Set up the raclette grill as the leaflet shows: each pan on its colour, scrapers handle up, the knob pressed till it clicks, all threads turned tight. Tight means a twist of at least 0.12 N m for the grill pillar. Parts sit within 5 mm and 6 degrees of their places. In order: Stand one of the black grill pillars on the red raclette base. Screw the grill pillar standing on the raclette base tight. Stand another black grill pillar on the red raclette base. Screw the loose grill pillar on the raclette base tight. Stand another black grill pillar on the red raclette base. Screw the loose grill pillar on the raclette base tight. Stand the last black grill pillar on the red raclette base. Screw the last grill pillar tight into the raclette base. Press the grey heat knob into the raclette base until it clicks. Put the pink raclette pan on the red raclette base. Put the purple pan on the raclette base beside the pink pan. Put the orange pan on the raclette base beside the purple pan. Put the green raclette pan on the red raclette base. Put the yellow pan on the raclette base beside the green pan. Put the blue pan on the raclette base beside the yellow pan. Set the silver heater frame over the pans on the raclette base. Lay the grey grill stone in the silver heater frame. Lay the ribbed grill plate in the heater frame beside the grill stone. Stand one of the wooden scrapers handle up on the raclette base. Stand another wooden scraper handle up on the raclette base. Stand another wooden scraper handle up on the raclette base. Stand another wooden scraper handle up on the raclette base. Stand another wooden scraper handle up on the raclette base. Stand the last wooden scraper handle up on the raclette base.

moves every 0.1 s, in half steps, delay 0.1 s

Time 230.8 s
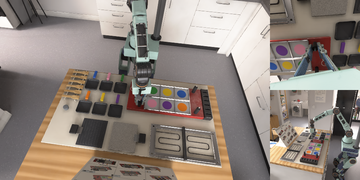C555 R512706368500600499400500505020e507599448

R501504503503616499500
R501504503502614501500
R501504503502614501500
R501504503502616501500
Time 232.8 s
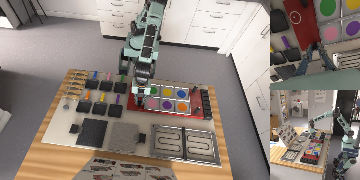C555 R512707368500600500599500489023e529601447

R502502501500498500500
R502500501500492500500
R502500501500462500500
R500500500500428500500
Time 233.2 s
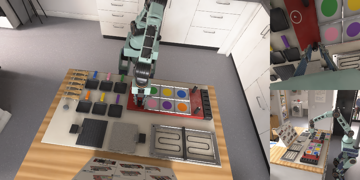C555 R512707369500600500600500496028e529601447

R498500499500404500500
R501500498498390499500
R500500500499384497500
R499500502501384498500
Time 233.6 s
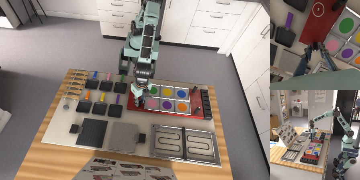C555 R512707368500600500576500565028e524600447

R500500500500382500500
R502500501498384499500
R500500500498384499500
R498500499500384500500
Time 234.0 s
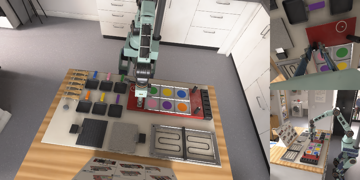C555 R512707369500600500497500600028e519599447

R501498498500384500500
R500500500500382500500
R500500500500382500500
R500500500501384498500
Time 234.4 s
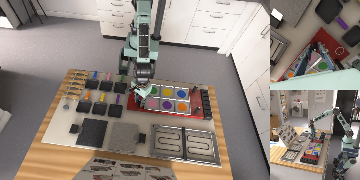C555 R512707368500600500420500560028e513599447

R500500500501384498500
R499500502498384499500
R500500500498382499500
R500500500500384500500
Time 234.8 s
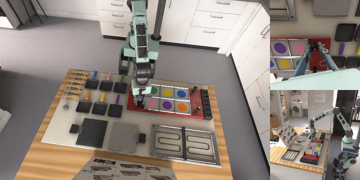C555 R512707369500600500403500476028e507599447

R500500500500384500500
R500500500500384500500
R500500500500384500500
R500500500498384499500
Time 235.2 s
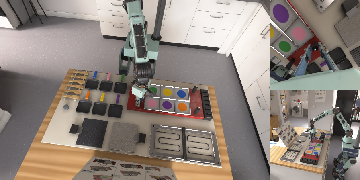C555 R512707369500600500458500409028e501600447

R500500500498384499500
R500500500500384500500
R501500498500384500500
R500500500500384500500
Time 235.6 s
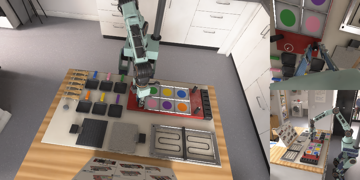C555 R512707368500600500544500410028e495602447

R499500502500384500500e461518497
R500500500498386499500
R500500500499396497500
R500500500500412500484
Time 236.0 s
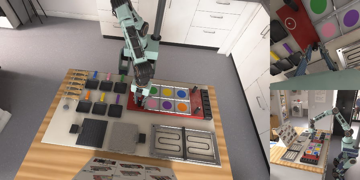C555 R512707368500600500597500476028e487605446

R500500500500448500500
R500500500
R500500500500498500500
hold
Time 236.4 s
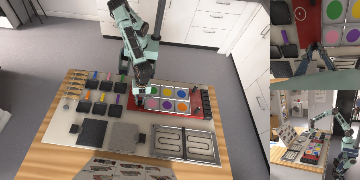C555 R512707368500600500600500508021e483607446

hold
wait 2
R500500500500538500500
R500500500500576500500
R500502500502600501500
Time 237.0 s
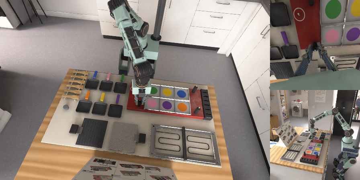C555 R512707368500600500600500496020e485606446

R500502500502610501500
R500502500502614501500
R500502500502616501500
R500502500502616501500
